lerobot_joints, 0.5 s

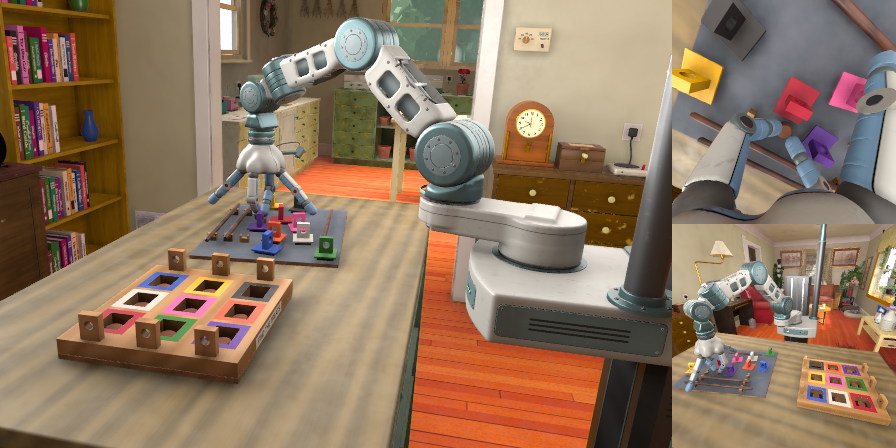R joints 14 9 40 80 0 60 -110, 645 -221 36, 0 0 -100, 5 100 0, 14, tips 0 -17 157, 124 0 138, 0 16 158, -124 0 138. Torso joints 585. Base. Camera 230 978 396, 19 -94 -29, -98 -21 4
{"j1.pos": 14.2, "j2.pos": 8.8, "j3.pos": 40.5, "j4.pos": 80.1, "j5.pos": 0.2, "j6.pos": 59.6, "j7.pos": -110.1, "grip.pos": 9, "thumb_x.pos": 0.0, "thumb_y.pos": -17.0, "thumb_z.pos": 157.3, "index_x.pos": 123.8, "index_y.pos": 0.0, "index_z.pos": 138.0, "middle_x.pos": 0.0, "middle_y.pos": 16.3, "middle_z.pos": 157.6, "ring_x.pos": -123.9, "ring_y.pos": 0.0, "ring_z.pos": 138.2, "t1.pos": 584.8, "forward.pos": 0.0, "left.pos": 0.0, "turn_left.pos": 0.0}

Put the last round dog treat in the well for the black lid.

{"j1.pos": 14.2, "j2.pos": 8.8, "j3.pos": 40.4, "j4.pos": 80.1, "j5.pos": 0.2, "j6.pos": 59.6, "j7.pos": -110.1, "grip.pos": 0, "thumb_x.pos": 0.0, "thumb_y.pos": -8.6, "thumb_z.pos": 157.4, "index_x.pos": 123.8, "index_y.pos": 0.0, "index_z.pos": 138.2, "middle_x.pos": 0.0, "middle_y.pos": 7.3, "middle_z.pos": 157.7, "ring_x.pos": -124.1, "ring_y.pos": 0.0, "ring_z.pos": 137.9, "t1.pos": 584.8, "forward.pos": 0.2, "left.pos": 0.0, "turn_left.pos": 0.0}
